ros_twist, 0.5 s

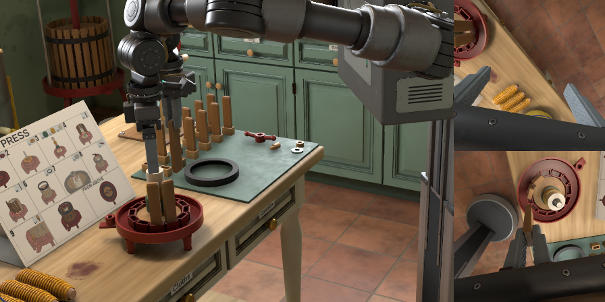R 542 -69 314, 0 0 -100, 81 -59 0, 11. L 594 151 331, 0 0 -100, 0 100 0, 110. Base. Camera 573 1552 916, -8 -92 -39, -99 12 -6

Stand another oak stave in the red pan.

right_twist: {linear: {x: 0.002, y: -0.002, z: -0.129}, angular: {x: 0.00, y: 0.00, z: 0.02}}
right_gripper: {position: 0.000}
left_twist: {linear: {x: 0.000, y: 0.000, z: 0.000}, angular: {x: 0.00, y: 0.00, z: 0.00}}
left_gripper: {position: 0.110}
cmd_vel: {linear: {x: 0.000, y: 0.000}, angular: {z: 0.000}}
